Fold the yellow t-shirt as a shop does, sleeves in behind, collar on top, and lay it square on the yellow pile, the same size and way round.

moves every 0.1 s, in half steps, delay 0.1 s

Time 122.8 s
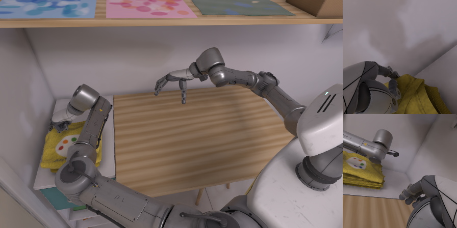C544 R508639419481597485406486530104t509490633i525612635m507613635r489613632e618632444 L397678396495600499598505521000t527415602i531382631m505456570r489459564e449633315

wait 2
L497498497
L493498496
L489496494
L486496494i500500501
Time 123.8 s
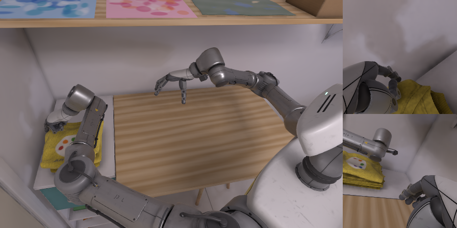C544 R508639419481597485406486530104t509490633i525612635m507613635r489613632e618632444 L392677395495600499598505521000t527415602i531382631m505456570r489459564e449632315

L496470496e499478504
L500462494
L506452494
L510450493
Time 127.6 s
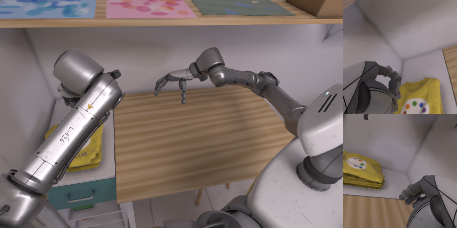C544 R508639419481597485406486530104t509490633i525612635m507613635r489613632e618632444 L441612363499600500568500426000t527415602i531382631m505456570r489459564e439601266

Lt487558533i495506503m500473555r499490548
Lt484582524i495506503m501438560r498451565
Lt490558510r499433551
Lt494540498r500439520
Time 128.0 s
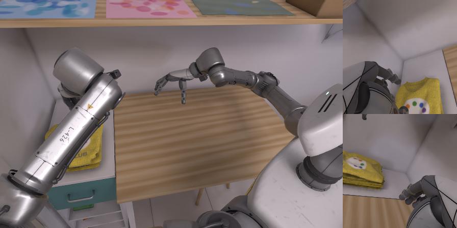C544 R508639419481597485406486530104t509490633i525612635m507613635r489613632e618632444 L440612363499600500568500426042t515468636i526386634m506434625r488451612e439601266

Lt497518496m500481500
Lr501486498
L501496499500502500500
L490496499500504500500r500497499
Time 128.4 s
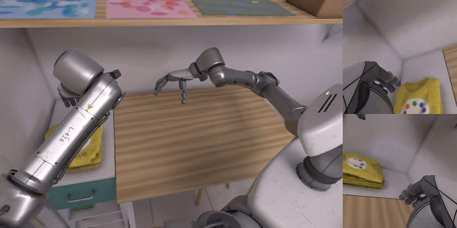C544 R508639419481597485406486530104t509490633i525612635m507613635r489613632e618632444 L440612363500600500568500426104t509508634i525388635m506390636r488390632e439601266

L479498498499508501500m500499500
L470500501500512503500
L465498501499514504500
L459498501499516504500
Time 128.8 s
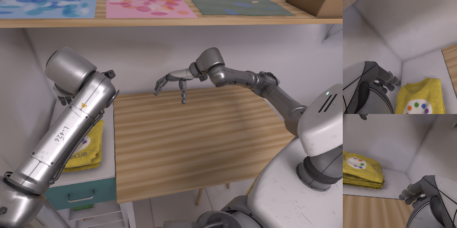C544 R508639419481597485406486530104t509490633i525612635m507613635r489613632e619632444 L436612363499600499563500423104t509510633i525388635m506388635r488387631e439602265

L453498501499516504500
L450500501499518504500
L448498501497520506500
L446498502499520507500
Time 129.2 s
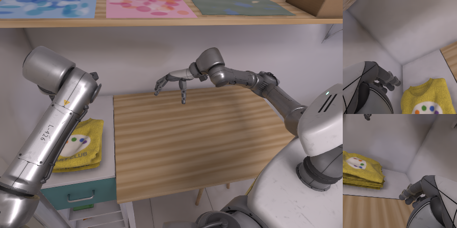C544 R508639419481597485406486530104t509490633i525612635m507613635r489613632e619632444 L427612364496600498554500416104t509510633i525388635m506388635r488387631e439603264

L446498502499520507500
L448498501497520506500
L448498501497520506500
L449498502499518507500
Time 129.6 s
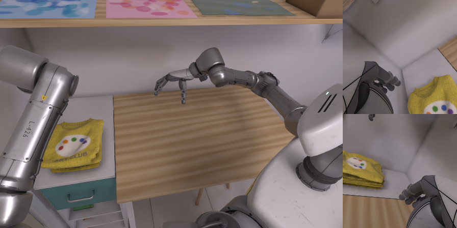C544 R508639419481597485406486530104t509490633i525612635m507613635r489613632e619632444 L415612364492600497541500409104t509510633i525388635m506388635r488387631e439604265

L453498504500518506500
L458496503499516504500
L462496501499514504500
L469498500499512504500
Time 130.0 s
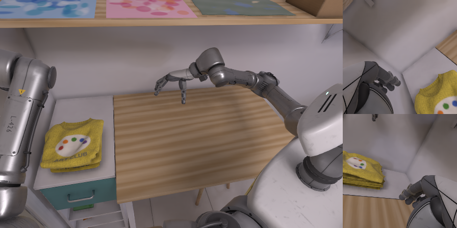C544 R508639419481597485406486530104t509490633i525612635m507613635r489613632e619632444 L404612365489599497528500404104t509510633i525388635m506388635r488387631e438604268

L475498500499510504500
L486496500500506503500
hold
hold
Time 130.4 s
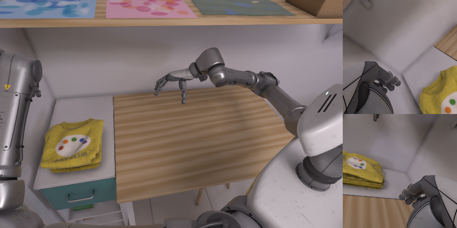C544 R508639419481597485406486530104t509490633i525612635m507613635r489613632e619632444 L398612365487599497521500402104t509510633i525388635m506388635r488387631e438604270

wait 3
L503498500
hold
hold
Lt500496501i500497499m500499500
Lt504474505i501489496m500491499r500497499
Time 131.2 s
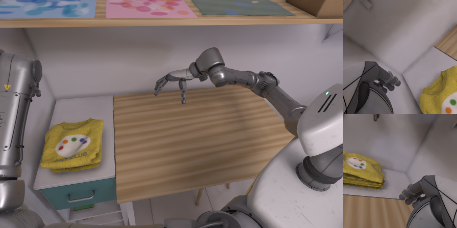C544 R508639419481597485406486530104t509490633i525612635m507613635r489613632e619632444 L398612365486599497521500402104t509510633i525388635m506388635r488387631e438604270

Lt510436500i503473485m500476495r498485495
Lt517407481i503467478m499460484r496472487
Lt517414467i503467474m499464482r494465479
Lm499477486r495478485
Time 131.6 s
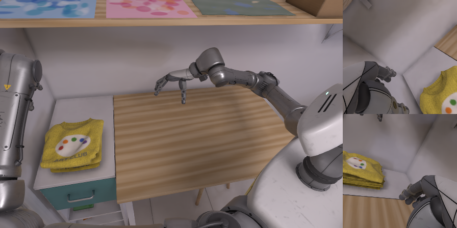C544 R508639419481597485406486530104t509490633i525612635m507613635r489613632e619632444 L398612365486599497521500402062t521435630i527360620m506355626r486365623e438604270

Li501491490m499488490r497489491
Li501500499m499496496
Lt500501499i502505505m500526516r500509507
Lt499506500i502516513m500587516r503555521
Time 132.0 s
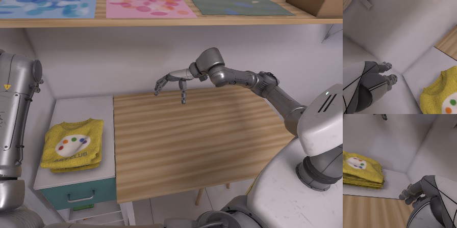C544 R508639419481597485406486530104t509490633i525612635m507613635r489613632e619632444 L398612365486599497521500402039t529399605i529350611m505339614r482348610e438604270

Lt498511499i502525517m501614473r506601495
Lt498514498i502519512m501586441r507595451
Lt499509498i501511506m501534445r508554437
Li501504501
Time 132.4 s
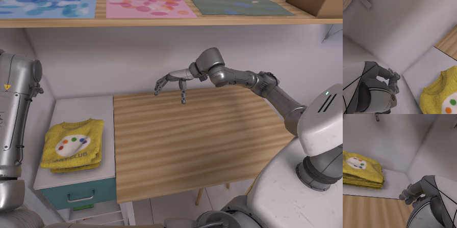C544 R508639419481597485406486530104t509490633i525612635m507613635r489613632e619632444 L398612365486599497521500402000t528410603i531378631m506457586r490457591e438604270

Lt500502499m500500494
Lt500502500i500501499m500500497r500499493
R494504497500498500500 L507506504500494500500i500498498
R479512496500494500500 L515522510503480500500t500501500i500497498r500499497
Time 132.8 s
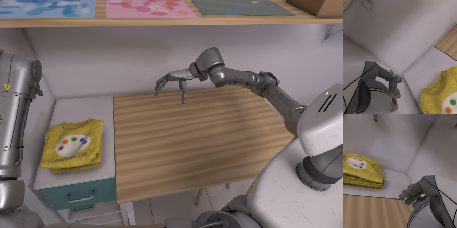C544 R508639419481597485406486530104t509490633i525612635m507613635r489613632e619632444 L398612365486599497522500402000t527414603i531385634m505458576r489460565e438604270

R466518494501490501500 L520536514503468500500i501497497m500500497e499516499
R460520494501490504500 L518542516503464500500e499516501
R460522494501490504500 L515538516504466499500i500498498
R463522494501490504500 L515538516504466499500i500498499m501500497
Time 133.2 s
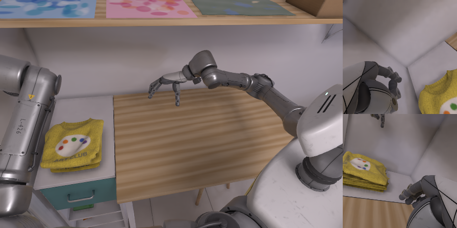C544 R501643418481597484404485524104t509490633i525612635m507613635r489613632e613634443 L401620368487599496542502409000t527414602i531383632m505457574r489459563e438606269

R465522493503490503500 L513540516504466499500
R465522493501490501500 L510536516504466501500
R465522493500490503500 L508536517503466500500m500500497
R465520493501490504500 L504536516503466500500
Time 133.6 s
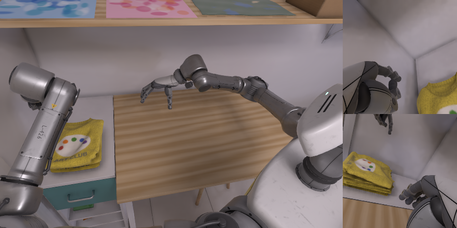C544 R493648417481597484403484516104t509490633i525612635m507613635r489613632e607637442 L403628372489599496563504422000t527414602i531381631m506457573r489459563e438611271

R465522493501490504500 L503536517503466500500
R466522494503490503500 L501536516503466500500
R468520493503490503500 L498534516503468500500m500500497
R469520491503490503500 L496534516503468500500
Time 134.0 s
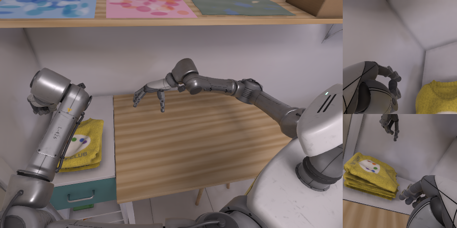C544 R485653416481597483402482509104t509490633i525612635m507613635r489613632e601640440 L403636375491599496580505440000t527414602i531381631m505457572r489459563e438616277

R469522491501490504500 L491532517503468500500
R469522494501492504500 L489532517503470500500
R470522493500492503500 L486530517503470500500
R470520493501490501500 L486528517503470500500
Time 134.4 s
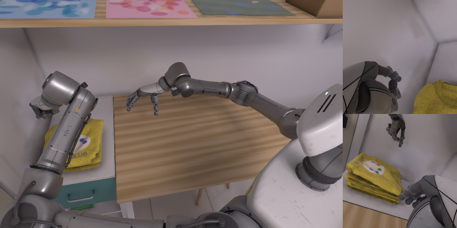C544 R478657414480597483402480502104t509490633i525612635m507613635r489613632e596642438 L401643379492600496591506459000t527415602i531381631m505457571r489459563e438620284

R472520491503490503500 L486528517503470500500
R473520493503492503500 L486528517503472500500e508510542
R473520493500492503500 L486528514501472501500
R473520493500492503500 L486526514503472503500
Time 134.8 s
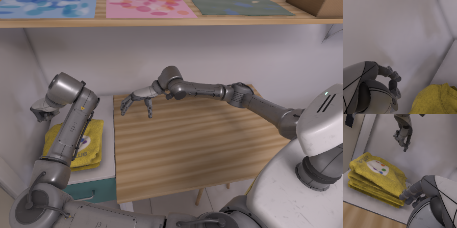C544 R472662413480597483402479495104t509490633i525612635m507613635r489613632e591644435 L397649382494600497598505479000t527415602i531381631m505457571r489459563e440623291

R476520493503492503500 L487526513504472501500
R476520493503492503500 L489528511503474500500
R476518493501492501500 L490526510503474500500
R476516493500494503500 L491526508503474500500
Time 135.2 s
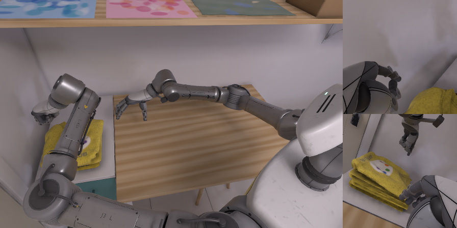C544 R466667411480596482403478489104t509490633i525612635m507613635r489613632e586645433 L394655385494600498600506498000t527415602i531381631m505457571r489459563e442626299

R479516493500494503500 L494524506501476501500
R480518494501494501500 L497524506501478501500
R480516494503494503500 L497524506501480501500
R480516494 L497524506503486500500
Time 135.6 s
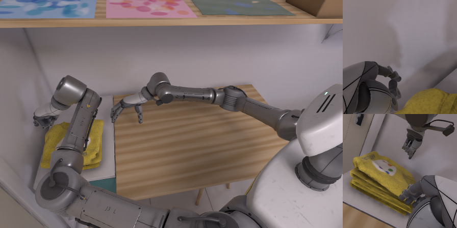C544 R461671410480596482404477484104t509490633i525612635m507613635r489613632e582645431 L392661386495600498599505516000t527415602i531381631m505457571r489459563e444629305

R483518494501498501500 L499522504500492500500
R483516494500498500500 L500522503500496500500
R484514496 L500522503
R484512496 L499522501
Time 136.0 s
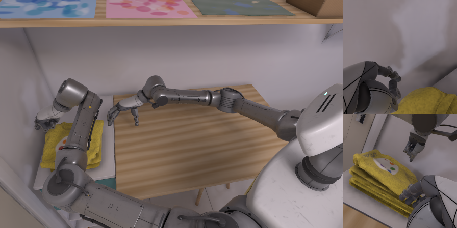C544 R457674409480596482404477482104t509490633i525612635m507613635r489613632e578646428 L391666387495600499598505521000t527415602i531381631m505457571r489459563e446631309

R487512496 L499520501
R487514496 L501520501
R490510496 L501520501
R492506497 L501522499
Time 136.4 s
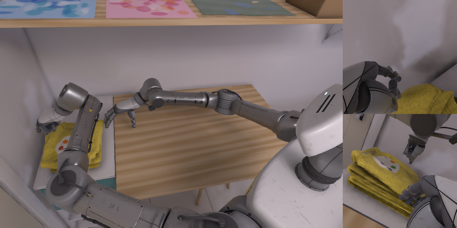C544 R453678408480596482404477482104t509490633i525612635m507613635r489613632e575647426 L390671388495600498598505521000t527415602i531381631m505457571r489459563e447634309

R494500497 L501522499e504506504
R497500497 L506520500
R497498497 L508512500
R496500499 L514506500
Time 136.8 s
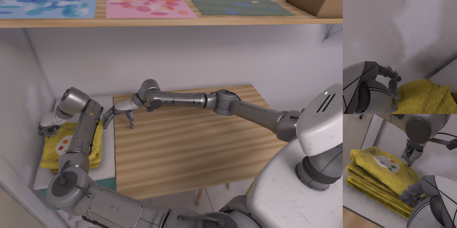C544 R452678408480596482404477482104t509490633i525612635m507613635r489613632e573647425 L391676388495600499598505521000t527415602i531381631m505457571r489459563e447635309

R496498499 L516502502
R496498499 L520500503
R497496497 L521498504
R496498496 L520496503
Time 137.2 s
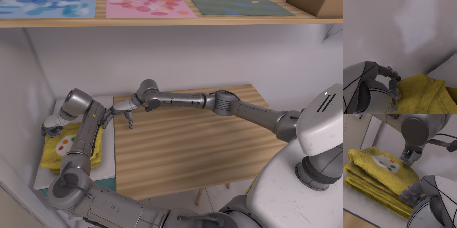C544 R450679408480596482404477482104t509490633i525612635m507613635r489613632e572647424 L393677388495600499598505521000t527415602i531381631m505457571r489459563e447637309

R494498497 L520496503
R496498499 L520496503
R496498499 L518496504
R497498497 L517496503
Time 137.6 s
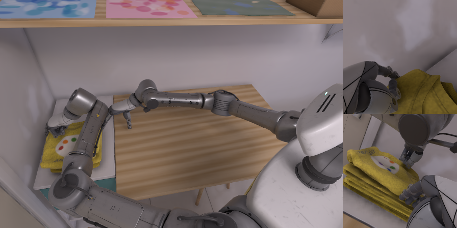C544 R449679407480596482404477482104t509490633i525612635m507613635r489613632e570646423 L397677389495600499598505521000t527415602i531381631m505457571r489459563e447637309

R497498497 L517496503
R499498499 L516498502
R499498499 L513498502i500501500
Rm500501500
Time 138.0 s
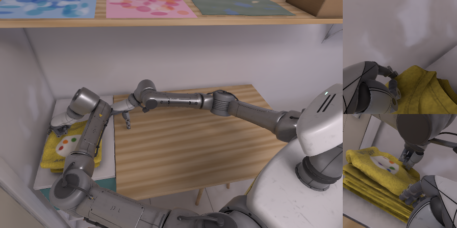C544 R448679407480596482404477482104t509490633i525612635m507612635r489613632e569646422 L399676390495600499598505521000t527415602i531380631m505457571r489459563e448638309

hold
Rm500502500 Li500502501
Rm500503500
Li500503501
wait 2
Rm499500500
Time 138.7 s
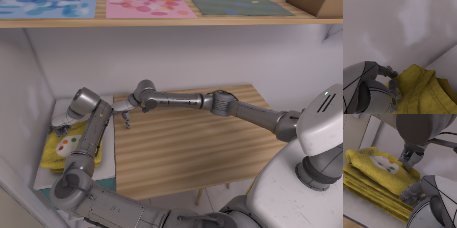C544 R447679407480596482404477482104t509490633i525612635m507614635r489613632e569646422 L400677390495600499598505521000t527415602i531381631m505457571r489459563e448638309

R503496500
R500496500m500499500 L506496500
R496496499 L508496500
R494496497 L510496501i499503501
R494496497
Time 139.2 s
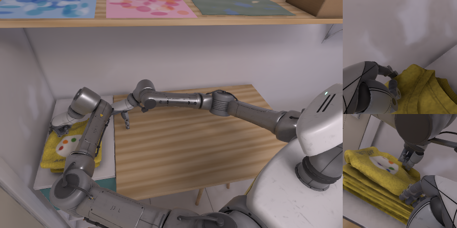C544 R446678407480596482404477482104t509490633i525612635m506613635r489613632e568646422 L400676390495600499598505521000t527415602i531381631m505457571r489459563e448638309

R497496497 L506496500
L506498500
Li500503502
R503498500
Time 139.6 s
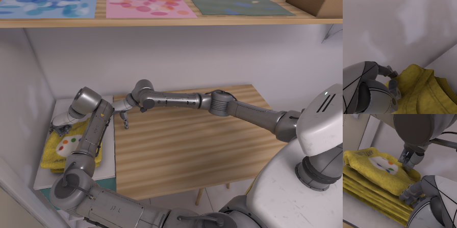C544 R445678407480596482404477482104t509490633i525612635m507613635r489613632e567645421 L401676390495600499598505521000t527415602i531381631m505457571r489459563e448638309

hold
hold
hold
R506498500 L499498499
R510498501 L494498497
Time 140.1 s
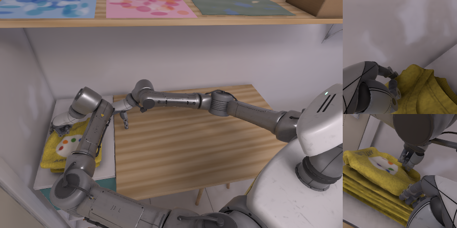C544 R445678407480596482404477482104t509490633i525612635m507613635r489613632e567645421 L401676390495600499598506521000t527415602i531381632m505457571r489459563e448638309

R513498502 L492498497i500503500
R514498503 L490498496
R516496502 L487498496
R516496502 L486496494
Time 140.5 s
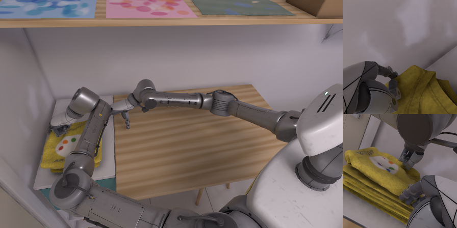C544 R447678407480596482404477483104t509490633i525612635m507613635r489613632e568646422 L398676390495600498598505521000t527415602i531384632m505457571r489459563e448638309

R518494502 L486492494i500499500
R523494503 L487488493i500498500
R527490504 L489482494i500498499
R531488506 L492476494
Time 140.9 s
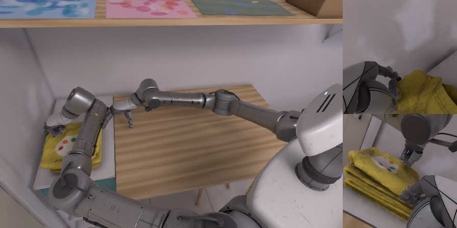C544 R451677408480596482404477483104t509490633i525612635m507613635r489613632e571647424 L395675389495600498598505521000t527415602i531383632m505457571r489459563e447637309

R535482507 L496470496i500499500
R538478507 L501464496e496478504
R545474509 L507456496
R547472507e535490524 L510452493
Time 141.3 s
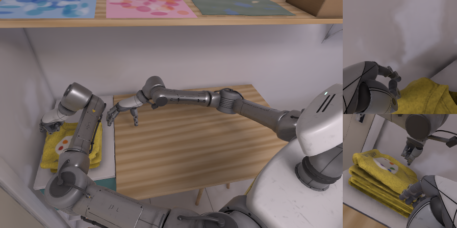C544 R459673410480596482404477483104t509490633i525612635m507613635r489613632e579647429 L394668388495600499598505521000t527415602i531381631m505457571r489459563e446633308

R540476506500502500500 L516454493500506500500
R530480504499506499500 L517460489500512500500
R524484502497506497500 L520462489500516500500
R525480500499506499500 L521460485499518499500
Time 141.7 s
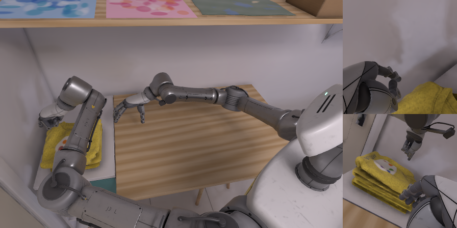C544 R465670411479596482404477485104t509490633i525612635m507613635r489613632e584646432 L397661386495600499599505516000t527415602i531381631m505457571r489459563e445630305

R528480500499508499500 L524456485499520499500
R533478502499510499500 L528454483499522499500
R534478503497510497500 L531452483500522497500
R535476502497510497500 L533450482500524497500
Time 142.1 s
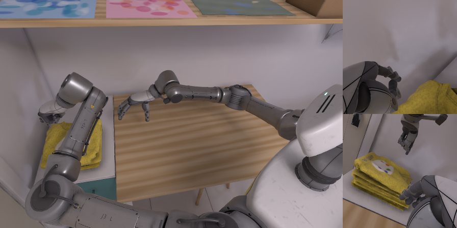C544 R471665411479596482403478492104t509490633i525612635m507613635r489613632e590646434 L402651383495600499600505500000t527415602i531381631m505457571r489459563e441627297

R535476502497510497500 L534450480500524497500e490478467
R537476500500510497500 L536450479499526499500e490474467
R540474503500510497500 L538448479499526499500
R541474502497510497500 L541450479500526497500
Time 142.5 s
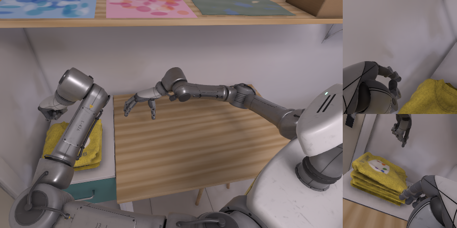C544 R477661412480597483402479499104t509490633i525612635m507613635r489613632e594645436 L408643379496600499599504484000t527415602i531381631m505457571r489459563e440623291

R540474503497512497500 L543450478500528497500
R540476500497512497500 L543450478500528497500
R541476502499510496500 L544450476499528499500
R541476502499510496500 L545452478499526499500
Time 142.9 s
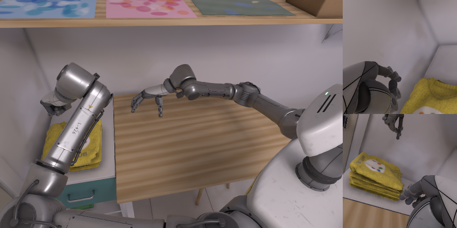C544 R485656412480597483402481507104t509490633i525612635m507613635r489613632e600644438 L416633375497600500594503465000t527415602i531381631m505457571r489459563e438619284

R540474503497512497500 L545454478500526497500e496468470
R538476502497512497500 L545456478500526497500e499454462
R538476502499510499500 L547456476500526497500e499456462
R537478500500508497500 L545458478500524497500
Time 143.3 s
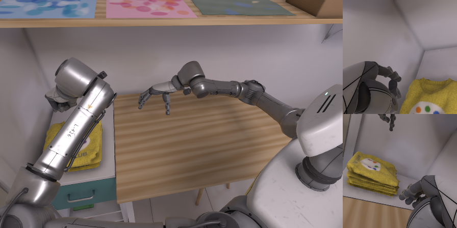C544 R493652413481597483403483516104t509490633i525612635m507613635r489613632e605642440 L425624370498600500585502448000t527415602i531381631m505457571r489459563e438613277

R535482502499508496500 L544464479499524499500
R533480502497510497500 L543466480499522499500
R531482500499510499500 L540470480500520497500
R530484499499508499500 L538472482500518497500
